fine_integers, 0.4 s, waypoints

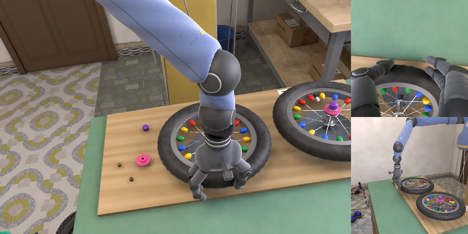R 895 -168 85, 1 0 -100, -9 -100 0, 80, tips 0 -51 176, 15 50 178, -15 53 178. Camera 1359 -313 789, -74 9 -67, 22 97 -11
89454,-16792,8474,31383,-1340,229,7963,0,-5076,17633,1517,5021,17781,-1517,5254,17839

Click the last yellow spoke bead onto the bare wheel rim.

84903,-15649,8477,31414,-1327,-3,8014,0,-5346,17737,1517,4996,17869,-1517,4863,17728
